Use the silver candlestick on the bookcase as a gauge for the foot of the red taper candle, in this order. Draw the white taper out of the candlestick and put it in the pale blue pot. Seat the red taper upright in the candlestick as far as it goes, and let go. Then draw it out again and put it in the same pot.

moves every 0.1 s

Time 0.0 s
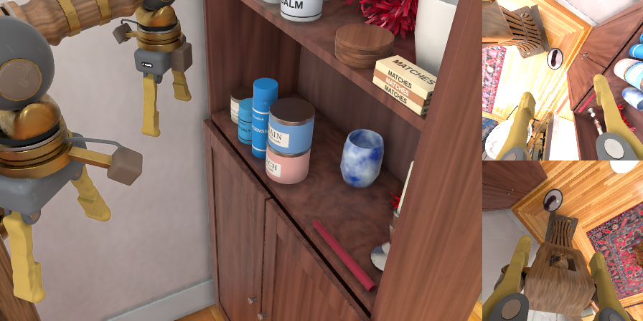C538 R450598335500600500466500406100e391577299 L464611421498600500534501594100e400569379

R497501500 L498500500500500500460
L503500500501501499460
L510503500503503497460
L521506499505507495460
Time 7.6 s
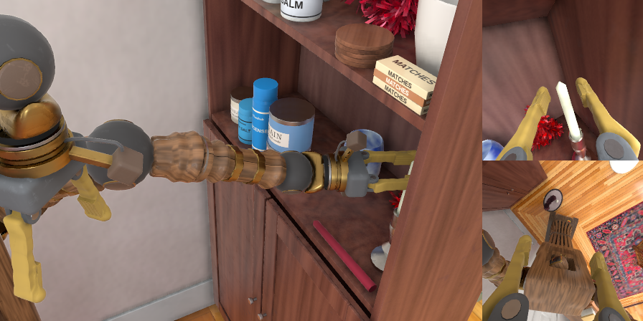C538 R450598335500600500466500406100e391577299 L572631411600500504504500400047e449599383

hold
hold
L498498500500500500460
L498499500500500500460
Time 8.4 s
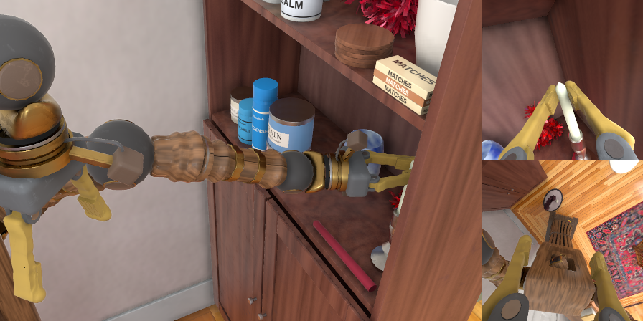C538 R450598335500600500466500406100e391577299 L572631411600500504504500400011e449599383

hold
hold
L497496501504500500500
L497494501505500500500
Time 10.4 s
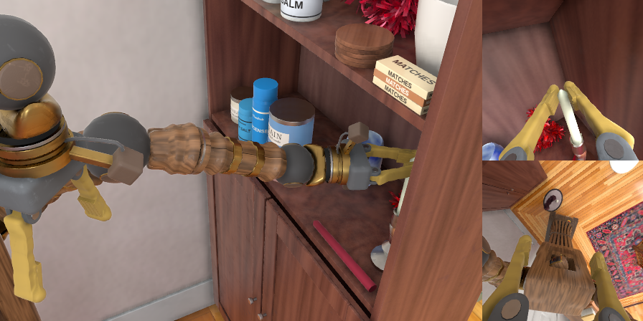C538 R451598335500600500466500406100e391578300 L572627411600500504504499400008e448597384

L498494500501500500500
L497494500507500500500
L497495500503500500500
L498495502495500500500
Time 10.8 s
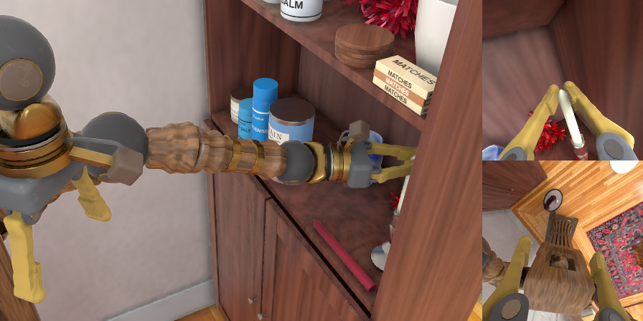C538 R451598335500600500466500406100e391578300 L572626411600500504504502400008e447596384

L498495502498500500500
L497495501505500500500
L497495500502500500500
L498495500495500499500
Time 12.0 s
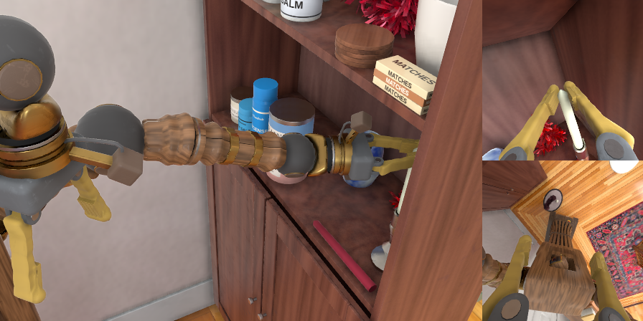C538 R451598335500600500466500406100e391578300 L572622411600500504504501400008e446594385

L497496502495500500500
L497496502500500500500
L497494500503500500500
L498494500
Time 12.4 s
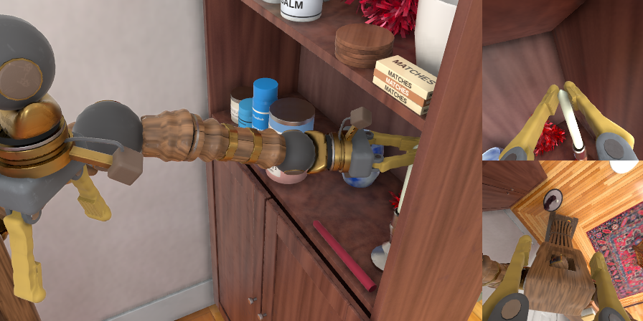C538 R450598335500600500466500406100e391578300 L572620411600500504504500400008e445593386

L498495500
hold
hold
hold
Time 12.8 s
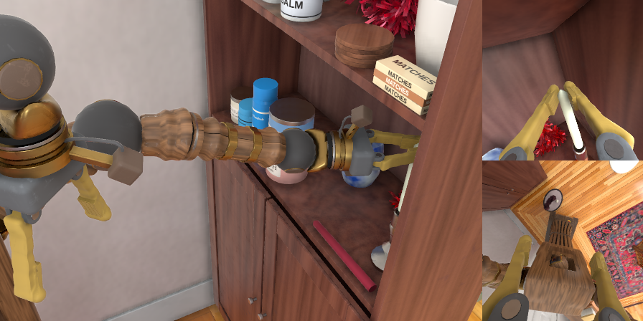C538 R450598335500600500466500406100e391578300 L572620411600500504504500400008e445593386

L497499509501499499500
L496499519501498499500
L494501534501496498500
L493501546501494498500
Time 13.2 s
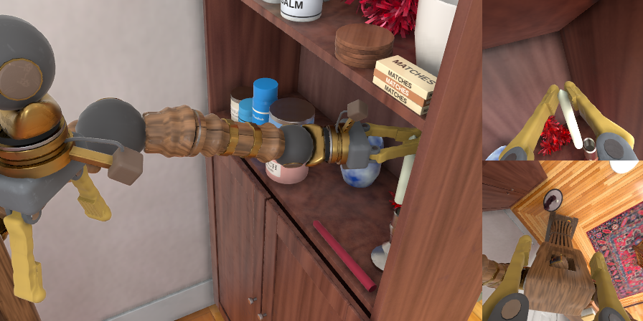C538 R450598335500600500466500406100e391578300 L571620419600499507507501400008e446593388

L493502556501492498500e519518520
L493501561501490498500e520519523
L493502563501490498500
L493501563501490497500
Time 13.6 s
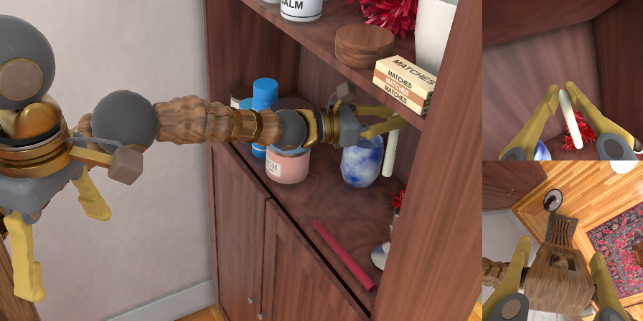C538 R450598335500600500466500406100e391578299 L569621440598497518518502402008e449595395

L493501563500490498500
L494500563500490498500
L494501564500489499500e519527529
L495504562500488499500e519530528
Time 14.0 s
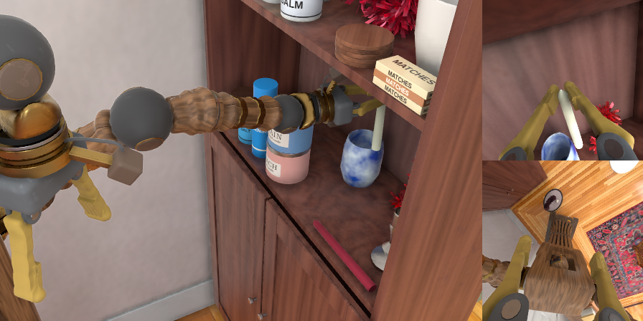C538 R450598335500600500466500406100e391578300 L568622463595495531531501405008e453599405

L496513557500487500500
L497525548499486501500
L499539531499487501500
L501550515499490502500
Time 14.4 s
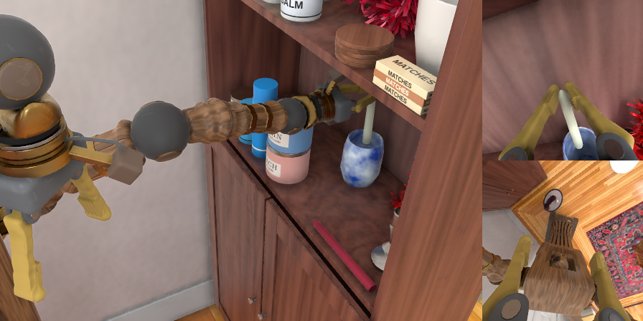C538 R450598335500600500466500406100e391577299 L568630478590496544544501410008e458608410

L502553506499493502500
L501549504499495501500
L499538505e514554497
L498527504500498501500
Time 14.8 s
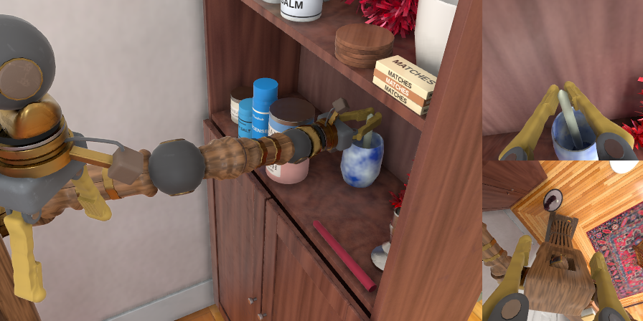C538 R451598335500600500466500406100e391578299 L570650480587498550550501413008e464624407

L497516503
L497509503
L496503503500499500500
hold
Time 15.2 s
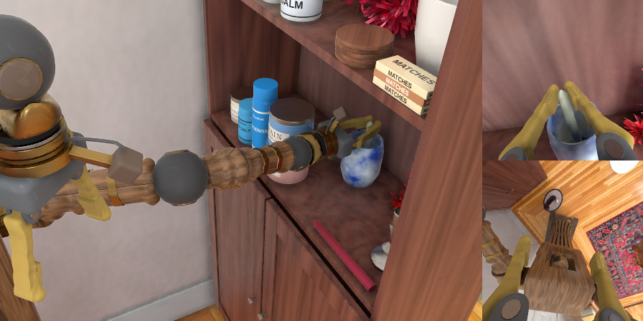C538 R450598335500600500466500406100e391578300 L570654481586500551551501414008e465629407

hold
hold
hold
L495497502500500499516
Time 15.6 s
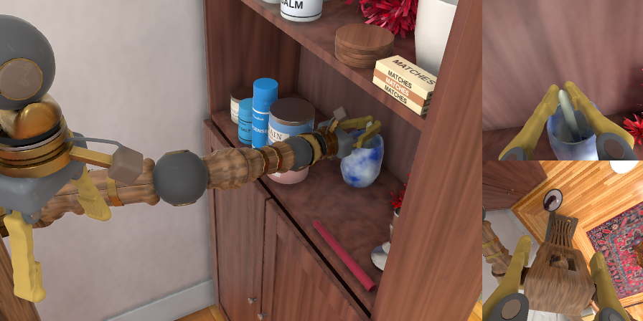C538 R450598335500600500466500406100e391578300 L570654481586500551551501414008e465629407

hold
hold
hold
hold
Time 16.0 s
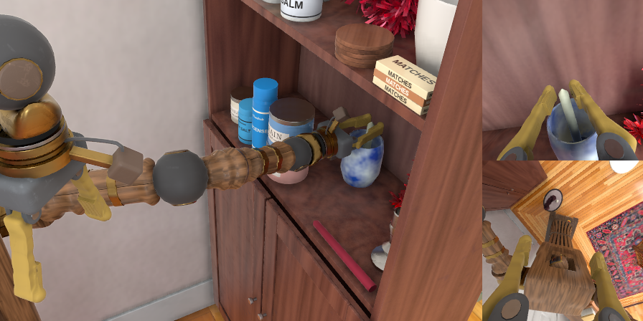C538 R450598335500600500466500406100e391578300 L570654481586499551551501414024e465629407

hold
L491493498498498500500
L487489494495496501500
L482487488491493502500
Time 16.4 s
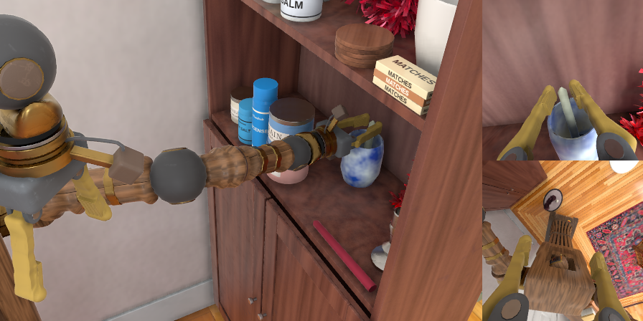C538 R451598335500600500466500406100e391578300 L568653479585502553553498415024e464626405

L479489484487490503500
L477494481484488503500
L478497479482487504500
L479500479482487504500
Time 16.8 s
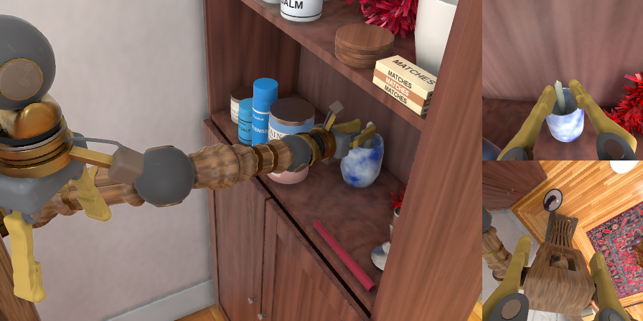C538 R450598335500600500466500406100e391578300 L562652471576517562565484425024e461617394

L480502479482487504500
L481505479481487503500
L483505478481487503500
L484506478481487503500
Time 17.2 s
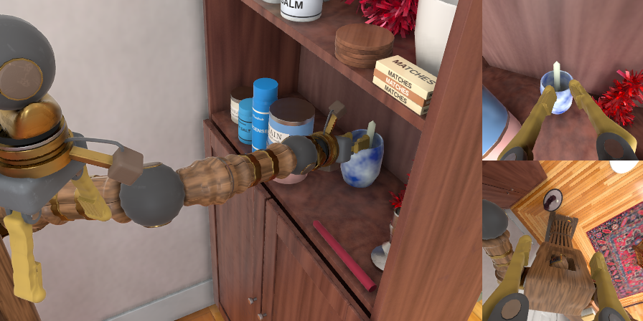C538 R450598335500600500466500406100e391578300 L557654462565536567576472442024e458617383

L484507477482487504500
L485509477481488504500
L485510478481488504500
L485511479481488503500e506516502
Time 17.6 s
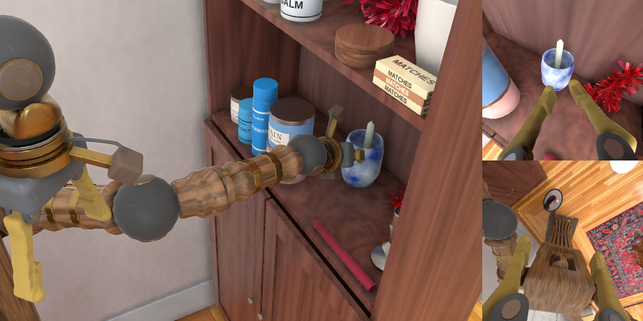C538 R450598335500600500466500406100e391578300 L552658454552554566585464462024e457618378

L486511478481488503500e507515505
L486513476481489504500e508513508
L486512476481489504500
L486513477481489504500
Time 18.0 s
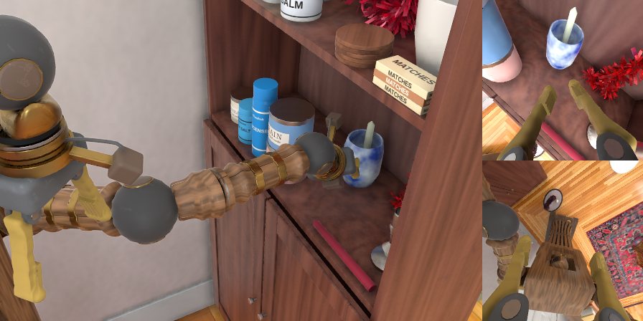C538 R450598335500600500466500406100e391577299 L548662445540571558591462484024e456618376

L487513477480488503500
L487514476480488504500
L487514476480489504500
L487514476481489504500
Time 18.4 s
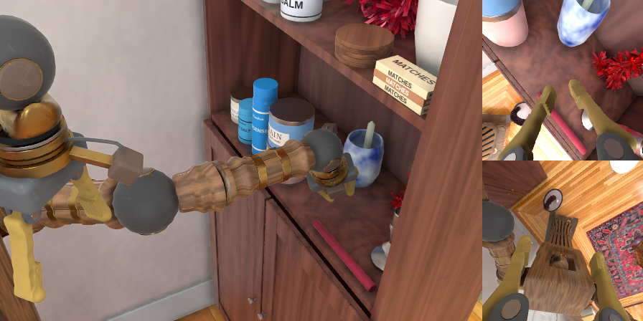C538 R450598335500600500466500406100e391577299 L545668436529585544593465507024e457616379

L487514476481489503534
L487515476480489503500
L487515475480489504500e511514519
L488516476480489504500
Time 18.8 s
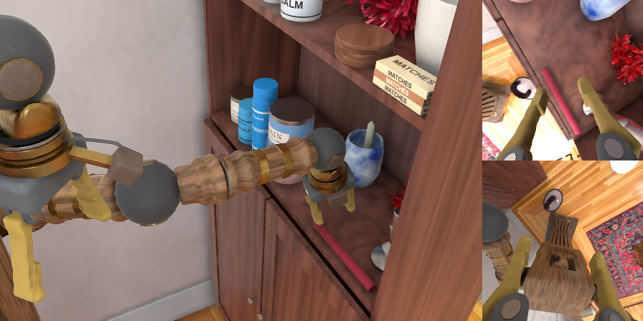C538 R450598335500600500466500406100e391577299 L541673427520594526592473528058e457615382

L488518476481489504500
L490521479483490503500
L492520484486492502500
L494516490491495502500
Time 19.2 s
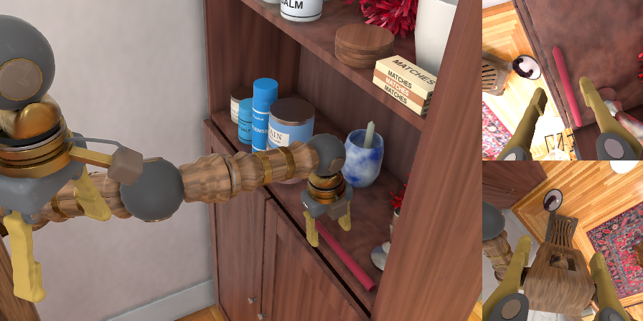C538 R450598335500600500466500406100e391577299 L539681420514599509589483543058e458616384

L496510495
hold
L497502500
hold
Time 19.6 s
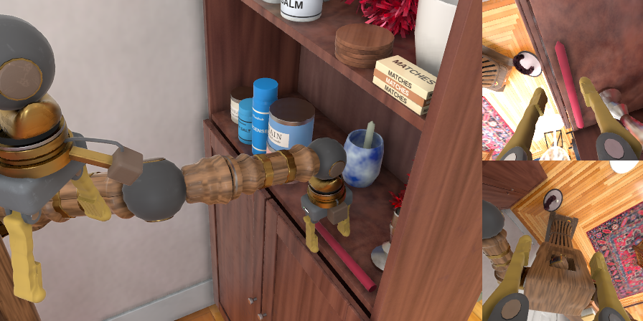C538 R450598335500600500466500406100e391577299 L539683419513599507588485544058e459617385

hold
hold
hold
L497505500500500499504
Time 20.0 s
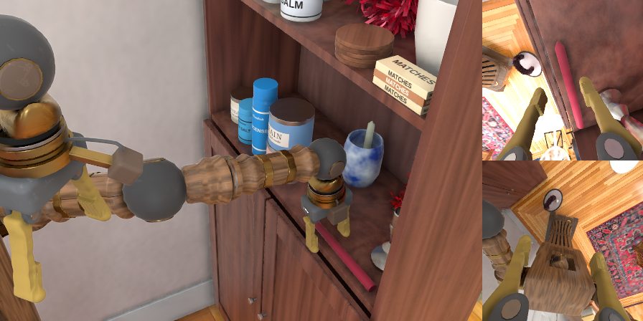C538 R450598335500600500466500406100e391577299 L539683419514599507588485544058e459617385

L497510500
L497514499
L498513500
L498512501
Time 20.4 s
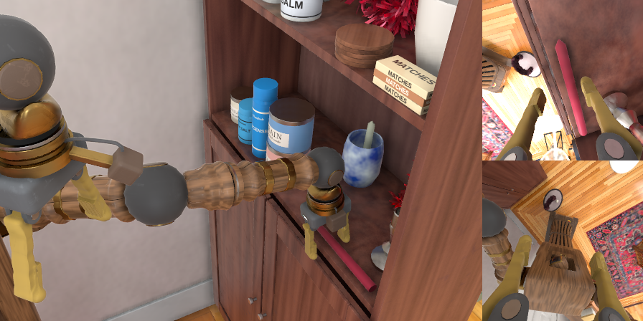C538 R450598335500600500466500406100e391577299 L539688419514599507588484544062e459618385

L498509501
L498506500
hold
L497500500
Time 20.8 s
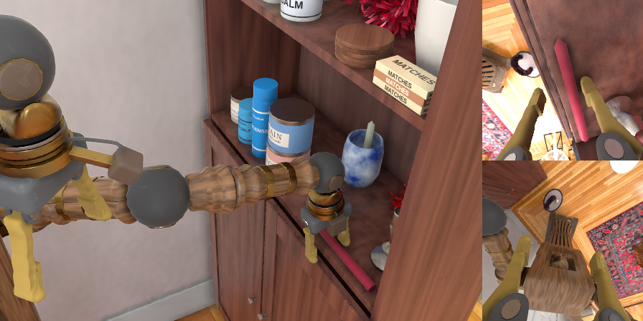C538 R450598335500600500466500406100e391577299 L539690419514599507588484544062e460620385

hold
L497499501499500500460
L497499500499500500460
L497499501500500500460
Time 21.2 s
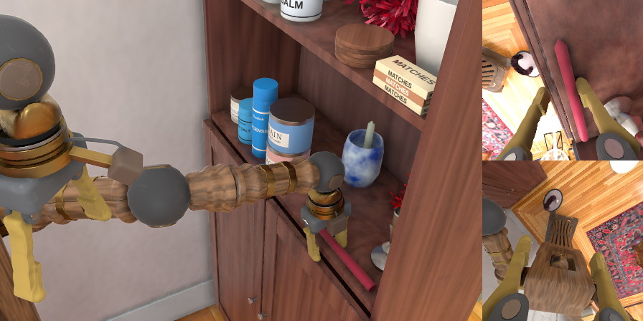C538 R450598335500600500466500406100e391577299 L539690419514599507588484544038e460620386

L497499500500500500460
L496500500500500500472
hold
hold
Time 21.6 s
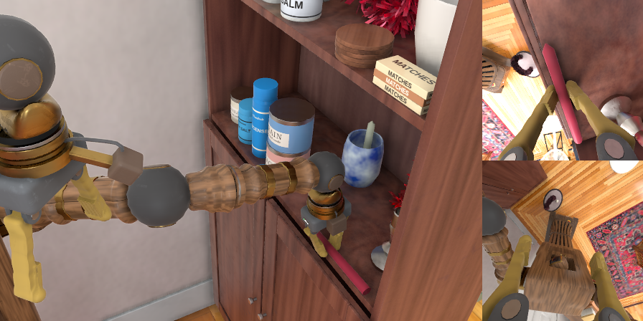C538 R450598335500600500466500406100e391577299 L539690419514599507588484544015e460620386

hold
hold
Le506510514
Le506504519
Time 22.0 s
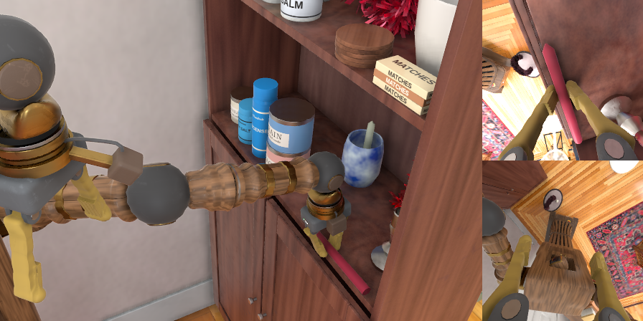C538 R450598335500600500466500406100e391577299 L539690419514599508588484544015e460619386

Le506501523
Le506503523
L497498500e505505521
L497494501501502499500e505507514
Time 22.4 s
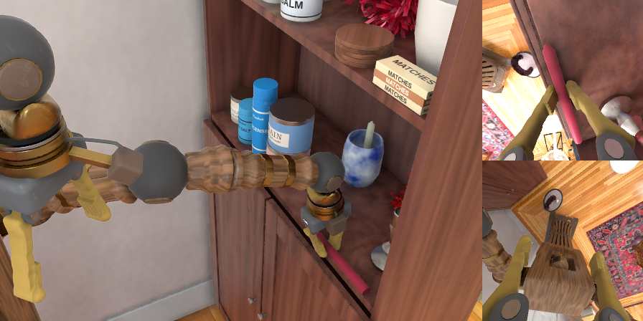C538 R450598335500600500466500406100e391577299 L539690419514599508588484544014e459613391

L499488501504504497500e504507504
L502478502508507495500
R496501499 L504472501512510494500
L505469501514512493500
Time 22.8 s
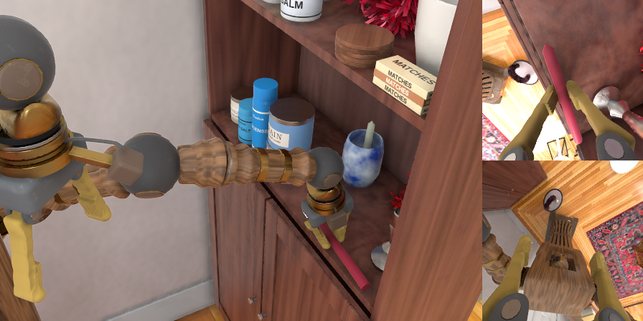C538 R450598335500600500466500406100e391577299 L541683419520597516591475533014e457609389

L505470500515513492500
L506471500515514492500
L506472499515514492500
L505473498515513492500
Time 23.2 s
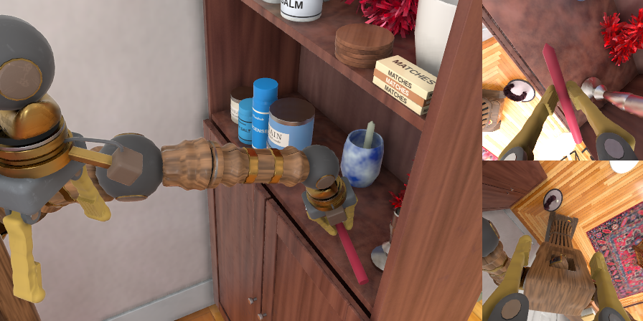C538 R450598335500600500466500406100e391577299 L544673419533590529592462511014e452604382

L505474498515513492500
L504475498516513492500
L505476499516513492500
L504477498515513492500
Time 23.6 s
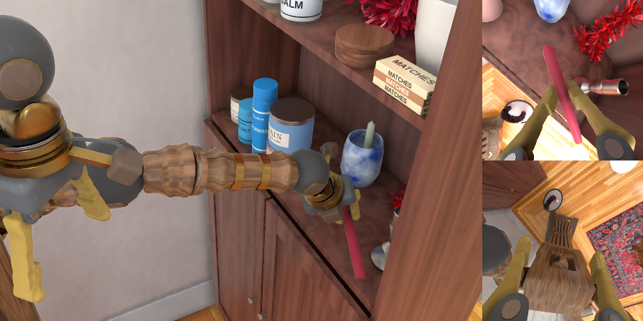C538 R450598335500600500466500406100e391577299 L546665418545580539589454491014e447601375

L504477498515514492500
L504477498515514492500e500511487
L504478498515513492500
L504477498515513492500
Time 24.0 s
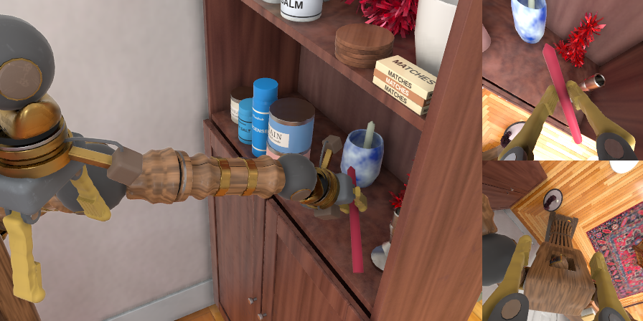C538 R450598335500600500466500406100e391577299 L549658417560567543580450467014e443599370

L504478499515513492500
L503478499515513492500
L503478498515513492500
L504478497515514492500
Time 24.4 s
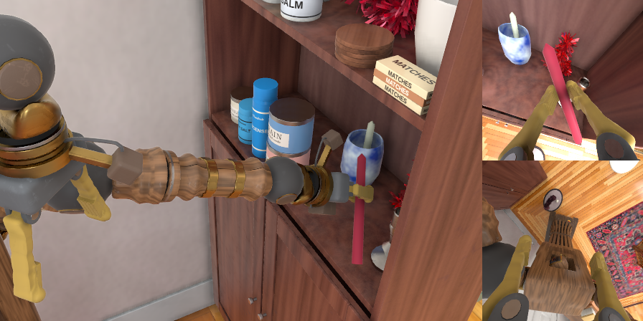C538 R450598335500600500466500406100e391577299 L551649416575551543566452442014e439596368

L504477498516514492500
L504477499515513492500
L503478499515513492500
L503477498515513492500
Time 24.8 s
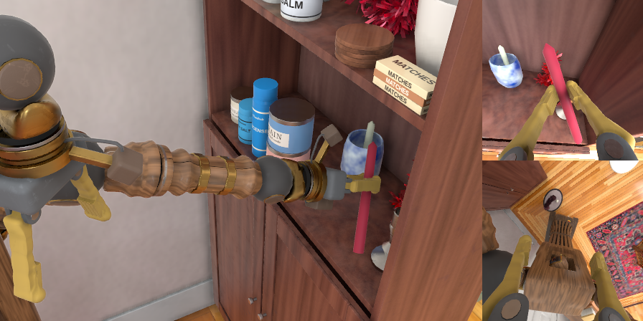C538 R450598335500600500466500406100e391577299 L553641415586535538550460423014e437593369

L503478497515513492500e510505507
L503478497515513492500e511505509
L504477498515513492500
L503478498516514492500
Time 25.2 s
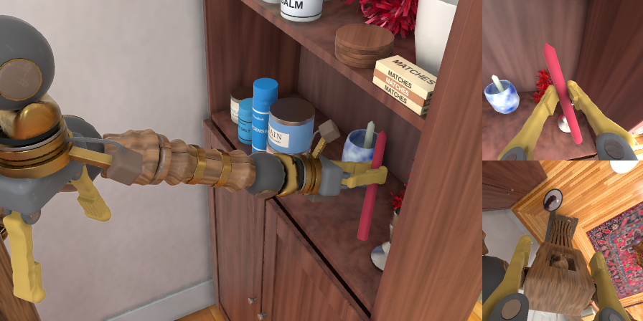C538 R450598335500600500466500406100e391577299 L555634413594520528533472410014e436590372

L504478497516514492500
L504478496515514492500
L505478496515513493500
L506479497514513493500
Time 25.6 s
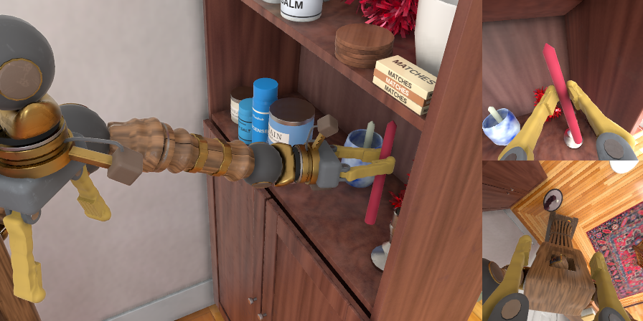C538 R450598335500600500466500406100e391577299 L558626412599507514515489402014e437589376

L507482497513511493500
L508486498510509494500
L508490499507506496500
L505494500
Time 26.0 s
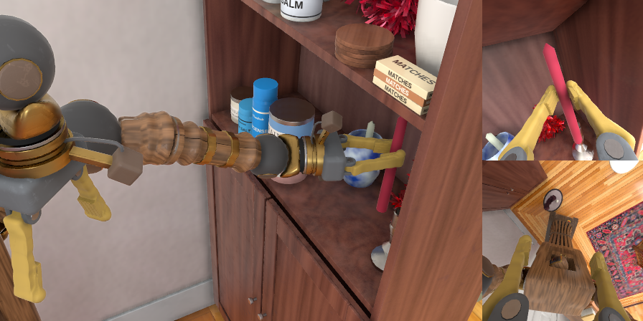C538 R450598335500600500466500406100e391577299 L561622411600500504504499400014e439589380

hold
hold
hold
L503500501
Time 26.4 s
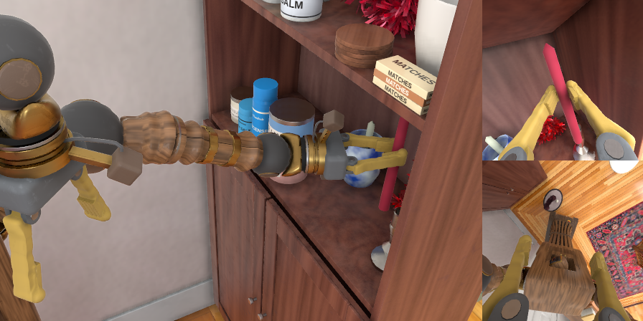C538 R450598335500600500466500406100e391577299 L562622411600499503503500400014e440590380

L508501501
L514502501
L518503501
L516502501
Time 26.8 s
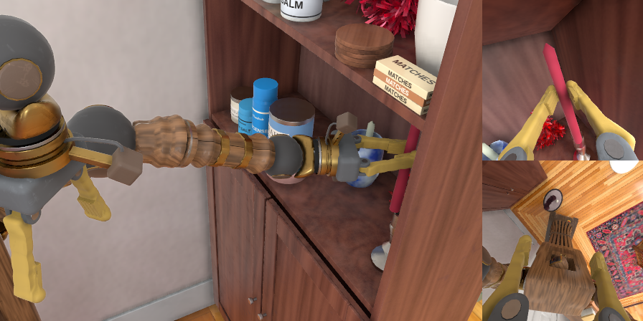C538 R450598335500600500466500406100e391577299 L568623411600500503503500400014e443593382

L512502501
L506501501
L501501501
hold
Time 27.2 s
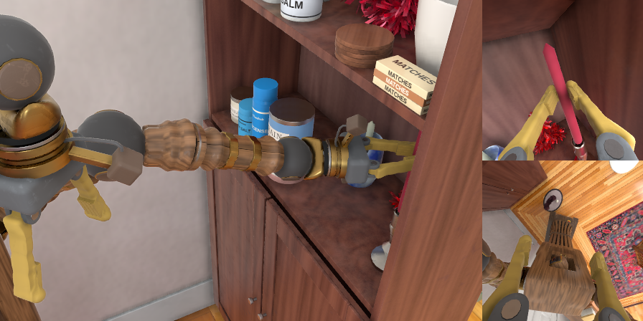C538 R450598335500600500466500406100e391577299 L571624411600500503503500400014e446595383

L497501501
hold
hold
L498500500
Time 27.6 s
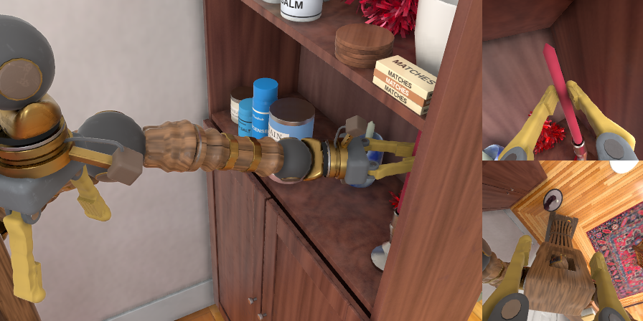C538 R450598335500600500466500406100e391577299 L571624411600499503503500400014e446595383

hold
hold
L498499501
hold
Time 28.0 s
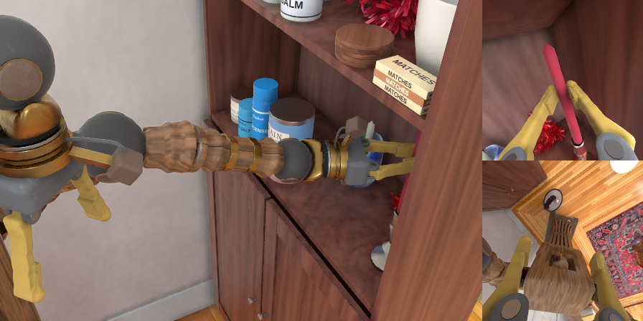C538 R450598335500600500466500406100e391577299 L571625411600499503503500400014e446596383

hold
hold
L498499502
hold
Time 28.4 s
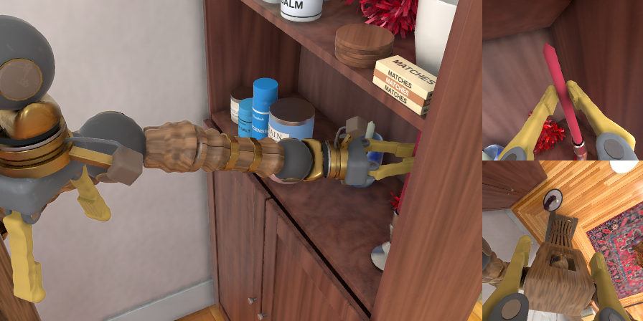C538 R450598335500600500466500406100e391577299 L571625411600500503503500400014e447596383

hold
hold
hold
L498500501
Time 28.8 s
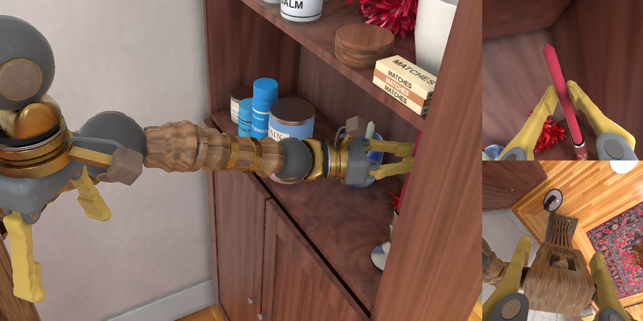C538 R450598335500600500466500406100e391577299 L571625412600499503503500400014e447596383

L498502501
L498504501
L498505500
L498506500
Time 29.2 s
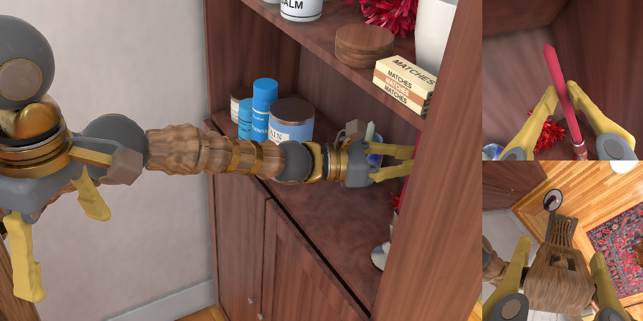C538 R450598335500600500466500406100e391577299 L571626412600499503503500400014e447597383

L498506501
L498506501
L498506501
L498507501
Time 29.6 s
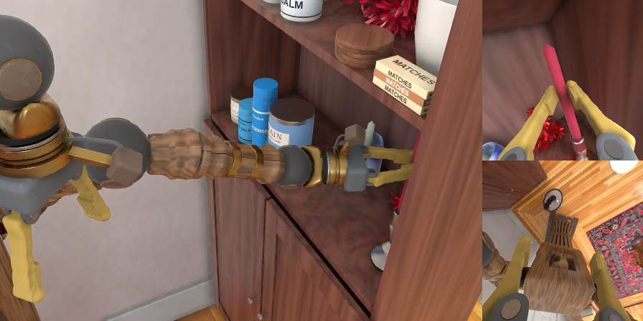C538 R450598335500600500466500406100e391577299 L571629412600499503503500400014e448598382

L498507501
L498506501
L498506501
L498506501
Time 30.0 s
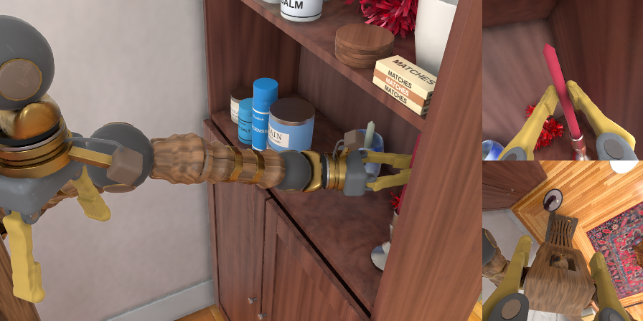C538 R450598335500600500466500406100e391577299 L571631412600499503503500400014e449599382

L498506501
L498506501
L498508501
hold
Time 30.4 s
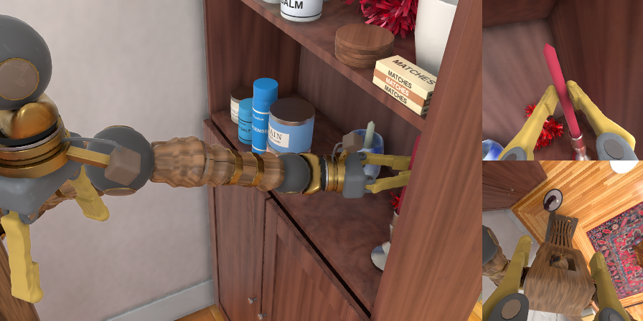C538 R450598335500600500466500406100e391577299 L571632411600498503503500400014e449600381

L499509501
hold
L499501501500500500500
L499501501500500501500
